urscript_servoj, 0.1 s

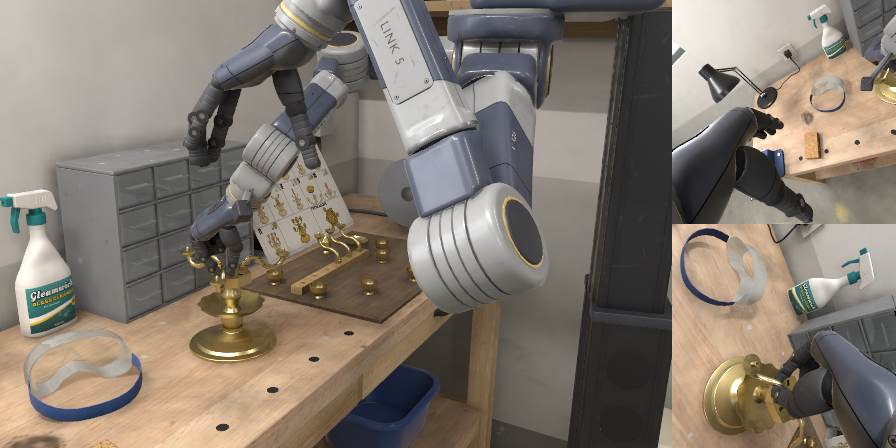R joints -13 87 -114 67 58 -75 78, 519 78 161, -2 -32 -95, 99 14 -6, 0, tips 16 37 124, 18 55 125, 7 45 63, -10 43 56, -22 42 51. L joints -92 -66 147 124 82 -115 15, 322 374 413, 0 0 -100, -100 0 0, 96, tips 15 12 123, 21 -106 124, 4 -106 125, -13 -107 122, -28 -104 102. Torso joints 761. Base. Camera 47 1016 536, 27 -92 -28, -96 -28 0
servoj([-0.2254, 1.5107, -1.9910, 1.1650, 1.0066, -1.3047, 1.3602]) # right
rq_move(255) # right
set_thumb([0.016, 0.037, 0.124]) # right
set_index([0.018, 0.055, 0.125]) # right
set_middle([0.007, 0.045, 0.063]) # right
set_ring([-0.010, 0.043, 0.056]) # right
set_little([-0.022, 0.042, 0.051]) # right
servoj([-1.6032, -1.1564, 2.5630, 2.1575, 1.4287, -2.0023, 0.2694]) # left
rq_move(0) # left
set_thumb([0.015, 0.012, 0.123]) # left
set_index([0.021, -0.106, 0.124]) # left
set_middle([0.004, -0.106, 0.125]) # left
set_ring([-0.013, -0.107, 0.122]) # left
set_little([-0.028, -0.104, 0.102]) # left
set_torso([0.761])
set_base([0.000, 0.000, 0.0000])

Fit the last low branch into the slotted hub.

servoj([-0.2244, 1.5073, -1.9922, 1.1656, 1.0042, -1.3030, 1.3614]) # right
set_thumb([0.017, 0.045, 0.121]) # right
set_index([0.018, 0.047, 0.122]) # right
set_little([-0.021, 0.041, 0.051]) # right
set_base([0.000, 0.000, -0.0001])
